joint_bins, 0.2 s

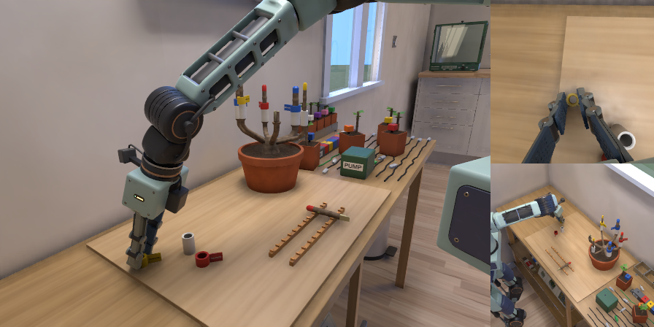R joints -1 76 55 99 77 -41 61, 481 399 37, 26 27 -93, 73 -68 1, 21. Torso joints 423. Camera -50 416 376, 86 -38 -33, -42 -91 -4

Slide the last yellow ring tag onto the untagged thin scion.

137 115 134 139 138 125 128 33 128
